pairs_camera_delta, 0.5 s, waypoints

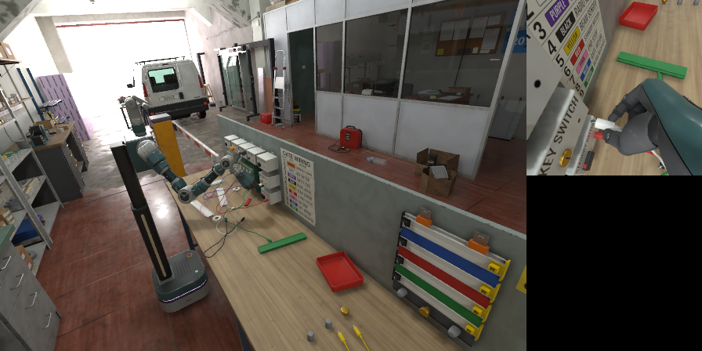R -33 57 1494, 55 45 70, 48 52 -71, 2, tips 15 36 124, 16 61 125, 7 45 63, -10 43 56, -22 41 51. Base. Camera 1763, -11 -89 -44

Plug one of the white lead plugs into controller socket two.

position x=+5 y=+6 z=+6 rotation rx=-1.4 ry=-3.1 rz=+1.1 grip=-2 thumb thumb_x=+2 thumb_y=+11 thumb_z=-3 index index_x=+1 index_y=-10 index_z=-3 middle middle_x=+0 middle_y=+0 middle_z=+0 ring ring_x=+0 ring_y=+0 ring_z=+0 little little_x=+1 little_y=-1 little_z=+1 | base forward=+0 left=+0 turn_left=+0.0
